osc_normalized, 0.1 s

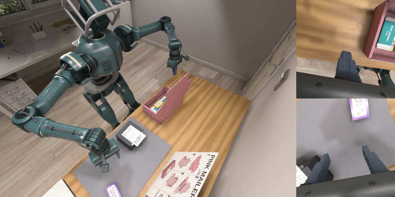R 464 -436 942, 9 -3 -100, -35 -94 0, 68. L 441 260 974, 16 -1 -99, -16 -99 -1, 0. Base. Camera 729 -502 1621, -37 54 -76, 83 56 -1

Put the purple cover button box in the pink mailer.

[0.022, -0.126, 0.000, -0.005, -0.018, -0.009, -0.23, 0.000, 0.000, 0.000, 0.000, 0.000, 0.000, 0.99, 0.000, 0.000, 0.000]
